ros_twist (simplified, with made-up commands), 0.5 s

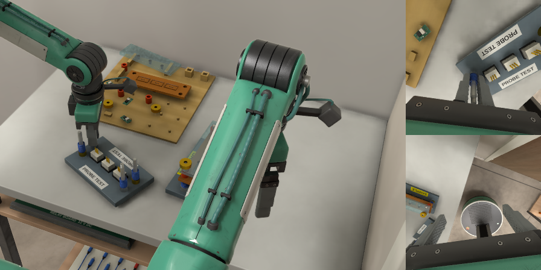R 578 11 301, 0 0 -100, 0 -100 0, 110. L 313 407 49, -1 0 -100, -15 -99 0, 15. Base. Camera 384 -530 917, 14 72 -68, 99 -15 5

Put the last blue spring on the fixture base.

right_twist: {linear: {x: 0.000, y: 0.000, z: 0.000}, angular: {x: 0.00, y: 0.00, z: 0.00}}
right_gripper: {position: 0.110}
left_twist: {linear: {x: -0.002, y: 0.001, z: -0.001}, angular: {x: 0.00, y: -0.01, z: 0.00}}
left_gripper: {position: 0.030}
cmd_vel: {linear: {x: 0.000, y: 0.000}, angular: {z: 0.000}}
